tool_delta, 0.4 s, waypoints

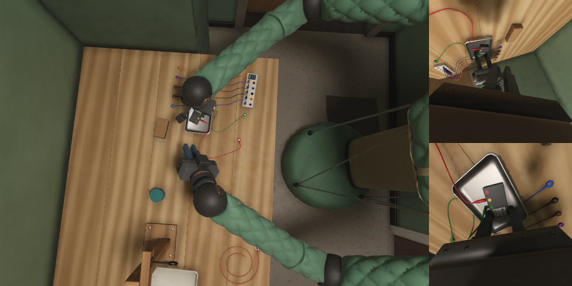R -55 995 245, -1 100 0, -89 0 46, 34. L -80 866 86, -32 63 71, -86 -51 6, 15. Camera 1014, 0 99 12, 100 0 0

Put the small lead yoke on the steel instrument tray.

R500500504500501500515 L500500500
